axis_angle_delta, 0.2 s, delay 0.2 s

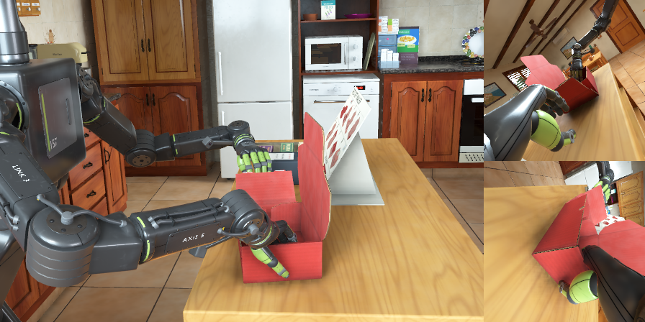R 554 -109 21, 48 10 -87, -9 99 6, 5, tips 13 42 122, 20 62 124, 4 63 124, -13 64 121, -27 65 110. L 479 297 73, 17 -57 -81, -22 78 -59, 34, tips 15 -22 124, 21 -72 125, 4 -72 125, -13 -72 122, -27 -74 109. Base. Camera 545 -1081 518, -6 96 -27, 100 5 -4

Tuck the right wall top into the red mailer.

right position: -0.1 0.0 -0.4; rotation: -0.15 0.99 -0.04 0.5; gripper: 0.0; thumb: 0.3 1.3 -0.5; index: 0.1 -0.6 -0.2; middle: 0.0 -0.3 -0.1; ring: 0.0 -0.3 -0.1; little: 0.0 -0.2 0.0
left position: 1.4 -4.2 0.2; rotation: -0.96 -0.27 -0.12 6.9; gripper: 3.5; thumb: 0.0 0.0 0.0; index: 0.0 0.0 0.0; middle: 0.0 0.0 0.0; ring: 0.0 0.0 0.0; little: 0.0 0.0 0.0
base: 0.0 0.0 0.0
